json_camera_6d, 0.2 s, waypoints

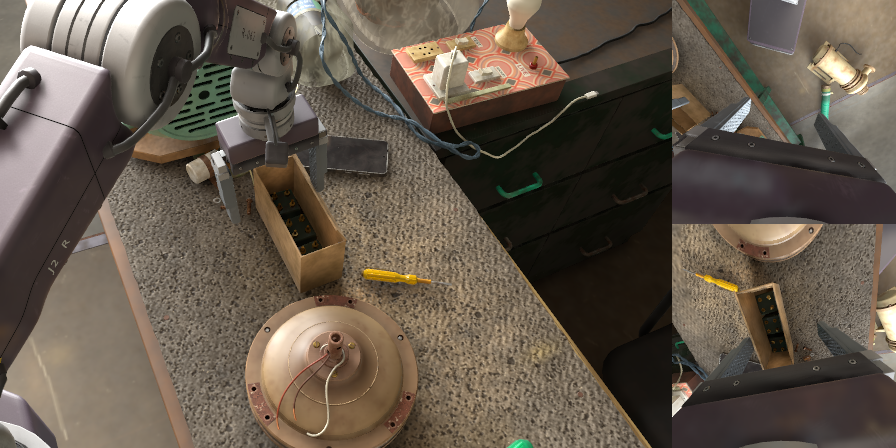R -80 -38 893, 0 57 82, -90 36 -25, 110. L -462 -145 698, -6 59 80, -94 -30 15, 110. Camera 829, 5 -59 -81
{"right": {"position": [-0.080, -0.038, 0.893], "rotation": [0.436, 0.739, -0.514, -0.900, 0.356, -0.251], "gripper": 0.110}, "left": {"position": [-0.462, -0.145, 0.698], "rotation": [-0.328, 0.750, -0.574, -0.943, -0.296, 0.152], "gripper": 0.110}}

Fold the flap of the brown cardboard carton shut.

{"right": {"position": [-0.094, -0.027, 0.899], "rotation": [0.437, 0.738, -0.515, -0.900, 0.354, -0.255], "gripper": 0.110}, "left": {"position": [-0.462, -0.145, 0.698], "rotation": [-0.329, 0.751, -0.573, -0.943, -0.296, 0.153], "gripper": 0.110}}
